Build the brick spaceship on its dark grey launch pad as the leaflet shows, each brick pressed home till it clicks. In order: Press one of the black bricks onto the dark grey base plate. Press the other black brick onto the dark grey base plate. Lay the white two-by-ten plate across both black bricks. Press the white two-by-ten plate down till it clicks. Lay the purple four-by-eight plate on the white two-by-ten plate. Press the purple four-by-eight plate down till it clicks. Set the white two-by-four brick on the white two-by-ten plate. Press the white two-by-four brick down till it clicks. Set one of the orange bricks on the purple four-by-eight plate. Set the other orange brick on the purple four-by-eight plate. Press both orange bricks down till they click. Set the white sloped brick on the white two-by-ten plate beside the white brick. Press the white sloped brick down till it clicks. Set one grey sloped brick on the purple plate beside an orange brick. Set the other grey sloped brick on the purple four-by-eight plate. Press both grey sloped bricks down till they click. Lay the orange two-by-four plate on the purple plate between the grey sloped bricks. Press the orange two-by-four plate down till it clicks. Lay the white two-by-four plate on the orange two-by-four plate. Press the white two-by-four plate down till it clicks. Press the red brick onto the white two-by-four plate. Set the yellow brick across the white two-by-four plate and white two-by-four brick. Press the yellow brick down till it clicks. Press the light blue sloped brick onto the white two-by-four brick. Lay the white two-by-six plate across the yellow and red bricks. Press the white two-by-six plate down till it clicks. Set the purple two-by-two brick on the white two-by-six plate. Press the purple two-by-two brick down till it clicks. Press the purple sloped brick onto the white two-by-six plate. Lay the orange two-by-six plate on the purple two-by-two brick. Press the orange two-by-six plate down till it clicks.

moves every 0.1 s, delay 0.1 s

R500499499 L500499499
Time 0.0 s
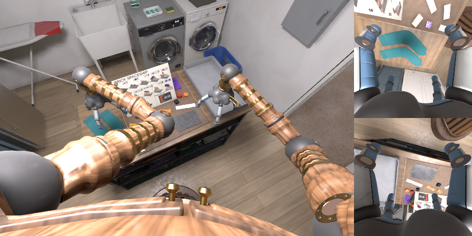C561 R557708383500600500401500512195t500390679i609500679m500609679r391500679e611644294 L395706376500600500599500488195t500610679i610500679m500390679r390500679e482641319 E507561

R504496494 L499496498
R510491486 L499490498
R517486477 L500485498
R524481470 L500483498
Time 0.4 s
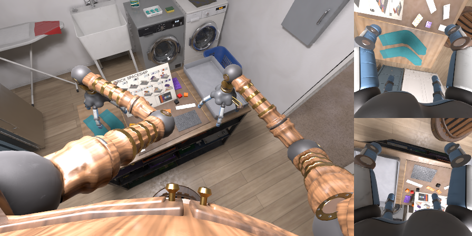C561 R561705378500600500401500512195t500390679i609500679m500609679r391500679e615645287 L395703376500600500599500488195t500610679i610500679m500390679r390500679e482640319 E507561

R528479465 L500480499
R529477464e529492474 L500476499
R529477465e544475481 L500474499
R530477465e552462484 L499473499e504485514
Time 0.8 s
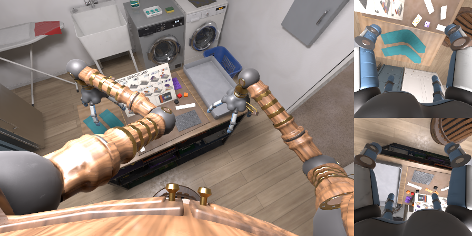C561 R573695363500600501401500512195t500390679i609500679m500609679r391500679e628642275 L395693377500600500599500488195t500610679i610500679m500390679r390500679e483637323 E507561

R530478464e548461481 L499473500e508476519
R530478464e542461477 L500472500e510471520
R529477464e533470472 L499472499e510470520
R529476464e531468471 L498472498e509468520
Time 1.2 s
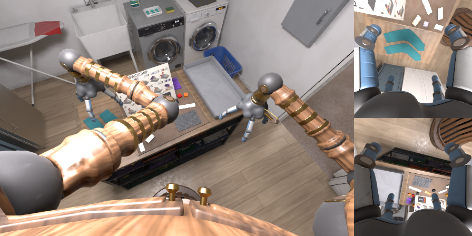C561 R586686348500600501401500512195t500390679i609500679m500609679r391500679e646627262 L395681377500600500599500488195t500610679i610500679m500390679r390500679e486626330 E507561

R528477463e530466470 L498472498e508467519
R528477463e523472466 L499472499e508466518
R528477464 L498472499e508466517
R529476465 L498472499e505471514
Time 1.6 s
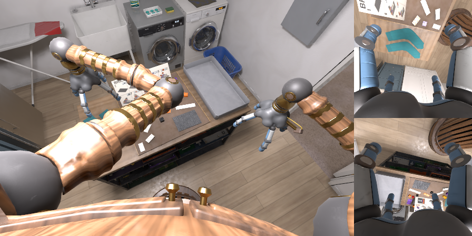C561 R599676332500600501401500512195t500390679i609500679m500609679r391500679e656615245 L394668377500600500599500488195t500610679i610500679m500390679r390500679e490611339 E507561

R529476465 L499473499e504474511
R528477464 L499473499e505470511
R528477464 L498473499e504470511
R529477464 L498474499e504472509
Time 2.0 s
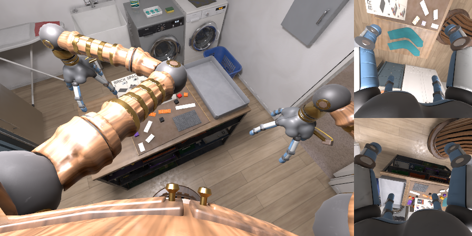C561 R612666317500600501401500512195t500390679i609500679m500609679r391500679e660607224 L395656377500600500599500488195t500610679i610500679m500390679r390500679e492598344 E507561

R528478465 L498477499e504470508
R527478466 L498481499e504474506
R521483473e504467470 L498486499e502485503
R512489484e513446485 L498490499
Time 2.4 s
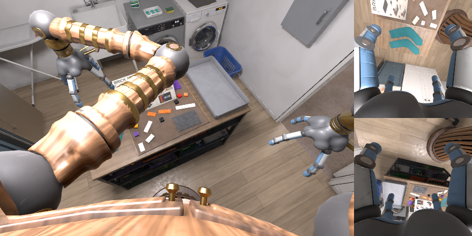C561 R624657304500600500401500512195t500390679i609500679m500609679r391500679e660596206 L394647377500600500599500488195t500610679i610500679m500390679r390500679e492588347 E507561

R506493491e515438497 L499493500
R505494492e511441498 L499495501
R503495494e506460499 L499496500
Re502485501
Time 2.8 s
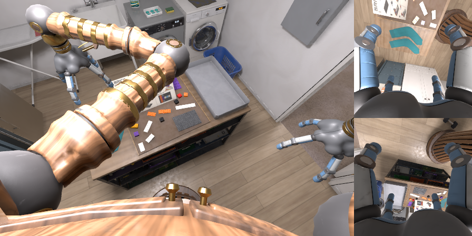C561 R627655300500600500401500512195t500390679i609500679m500609679r391500679e664572203 L394645377500600500599500488195t500610679i610500679m500390679r390500679e493586347 E507561

R499499497
hold
hold
L498500499
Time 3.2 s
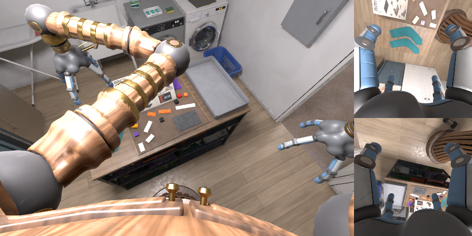C561 R627655300500600500401500512195t500390679i609500679m500609679r391500679e664572203 L395645377500600500599500488195t500610679i610500679m500390679r390500679e493586347 E507561

hold
R497498499 L496500499
L496500498
hold
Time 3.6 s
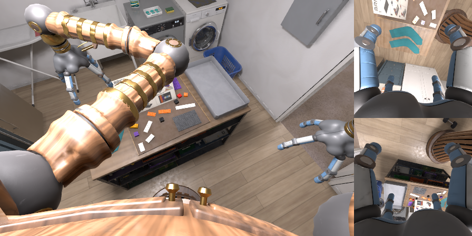C561 R627655300500600500401500512195t500390679i609500679m500609679r391500679e664572203 L394645377500600500599500488195t500610679i610500679m500390679r390500679e492586348 E507561

R498499498
hold
B500500501
B501501506
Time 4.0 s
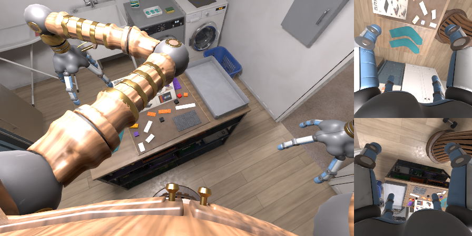C561 R627655300500600500401500512195t500390679i609500679m500609679r391500679e664572203 L394645377500600500599500488195t500610679i610500679m500390679r390500679e492586348 E507561

B503502515
B505503526
B506505537
B507506546
